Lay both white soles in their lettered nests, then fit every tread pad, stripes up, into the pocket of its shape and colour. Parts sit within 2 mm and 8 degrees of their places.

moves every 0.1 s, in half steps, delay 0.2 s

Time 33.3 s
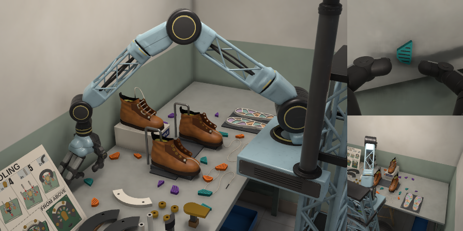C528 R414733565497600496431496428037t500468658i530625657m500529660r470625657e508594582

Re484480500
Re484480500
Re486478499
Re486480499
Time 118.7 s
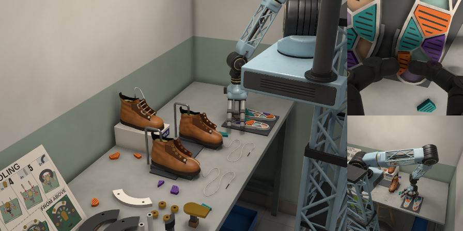C528 R573735683505600495478496402011t500480658i530612667m500514660r470612666e628566693

R499506498
hold
hold
R500502500i500501500m500498499
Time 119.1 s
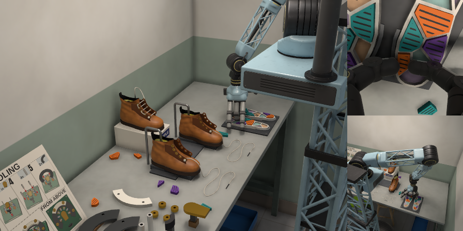C528 R573736683505600495478496402011t500480658i530612667m500514660r470612666e628567693

Rt500501500m500499500
Rt500499500i500499500m500501500
hold
Rt500498500i500499500m500501500
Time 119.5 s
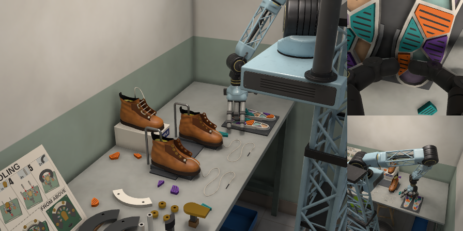C528 R573736683505600495479496402011t500480658i530613667m500514660r470612666e628567693

R500498500t500498500m500502500
R500488500t500496500m500504500
R499476498t500494500i500504498m500508500r500504498
R494460494t500491500i500508495m500510500r500508494
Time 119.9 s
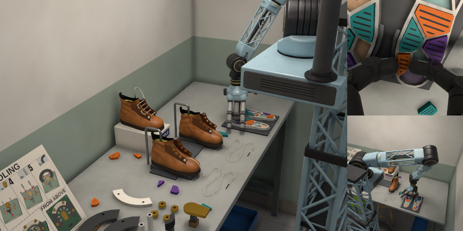C528 R573736683505600495478496402015t500478658i530612666m500516660r470612666e628566693

R487448484t500489501i500509493m500512500r500509493
R468436463500496500500t500493501i500507494r500507494
R451430436500490500500t500497500i500505495r500505496e472448490
R434428411500484500500i500504497r500503497
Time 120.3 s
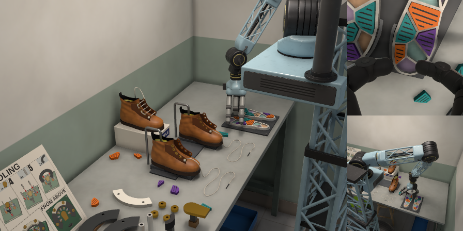C528 R570725679505600495480496402037t500468659i530620660m500528660r470621660e626557691

R429434393498478501500r500502498
R429444379498472501500i500501499e425472496
R431458371498466501500e418490500
R437476366498462501500e403512503
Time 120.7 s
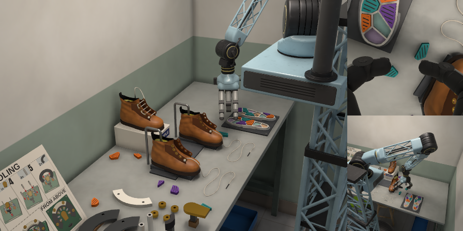C528 R556711658505600496495496400039t500467658i530625657m500530660r470624657e614548690

R440490362498458501500i500505496e388530505
R442498363498456501500i500505496e377542502
R446500365498454501500e372546496
R451500370498454501500i500502498
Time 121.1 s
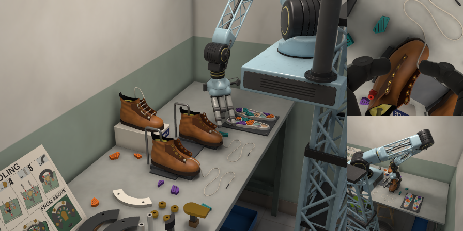C528 R543708629505600497525496403040t500467658i530623659m500530660r470624657e591553690

R453500373497454502500
R456500378497454502500
R457500382498454501500
R456500383498454501500e368536443
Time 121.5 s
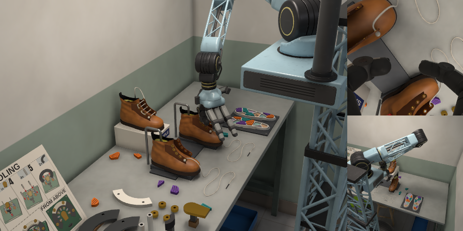C528 R533708603505600498556495417039t500467658i530625657m500530660r470624657e562562685

R455500386498454501500e375534435
R457504389497454502500e380528423
R454514393498454501500e381526417
R451526395498456501500
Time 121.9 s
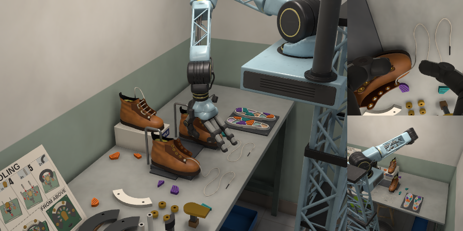C528 R524708579505600499580495441039t500467658i530625657m500530660r470624657e534568670

R449538405497458499500
R451550415497460499500
R448558431497464502500
R447564442497470502500
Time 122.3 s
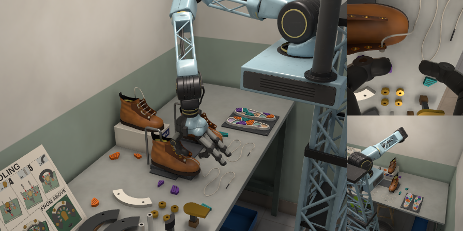C528 R514716559506600500595494469040t500467658i530625657m500530660r470624657e512576651

R445564459498476501500e461552451
R449562473498482501500
R457556487498490501500
R471548498499494503500
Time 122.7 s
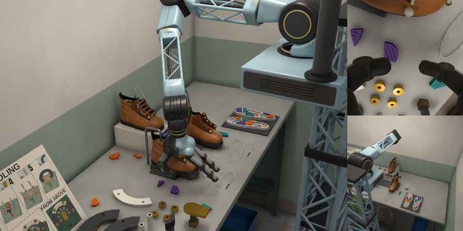C528 R503730549506600500599494487040t500467658i530625657m500530660r470624657e502587639

R487536501
R496522500
R498508501
hold
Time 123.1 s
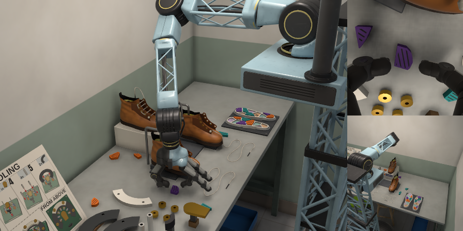C528 R499738549505600500599495490040t500467658i530625657m500530660r470624657e500592636

hold
hold
R500508500t500503500m500498500
R500516500t500506500m500495500
